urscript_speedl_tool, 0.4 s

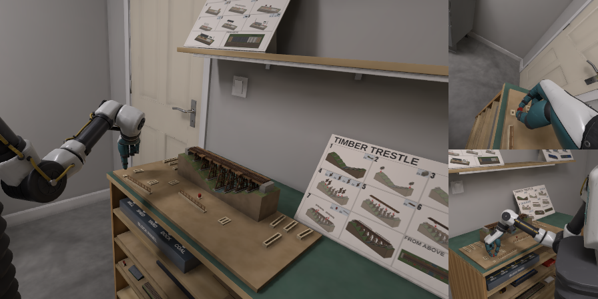R -330 401 909, 0 100 0, -42 0 91, 0, tips 15 36 124, 16 57 125, 7 44 66, -9 41 58, -21 40 53. Base. Camera 462, 3 32 95, 100 -9 0

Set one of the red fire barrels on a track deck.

speedl(in_tool([0.001, -0.002, -0.005, 0.00, 0.00, 0.00]), a=5)
rq_move(255)
set_thumb([0.000, 0.000, 0.000])
set_index([0.000, 0.000, 0.000])
set_middle([0.000, 0.003, -0.008])
set_ring([-0.002, 0.002, -0.001])
set_little([-0.002, 0.003, -0.004])
set_base([0.000, 0.000, 0.000])
